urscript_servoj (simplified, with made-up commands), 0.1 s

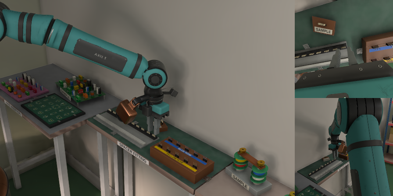R joints -8 28 87 0 65 139, 893 109 45, 0 0 -100, 75 -66 0, 22. Base. Camera 959 -1019 764, -7 88 -46, 100 8 1
servoj([-0.1314, 0.4847, 1.5102, -0.0047, 1.1404, 2.4246])
rq_move(205)
set_base([0.000, 0.000, 0.0000])

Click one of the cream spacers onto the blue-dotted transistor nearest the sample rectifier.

servoj([-0.1304, 0.4965, 1.5209, -0.0030, 1.1264, 2.4230])
set_base([0.000, 0.000, -0.0002])
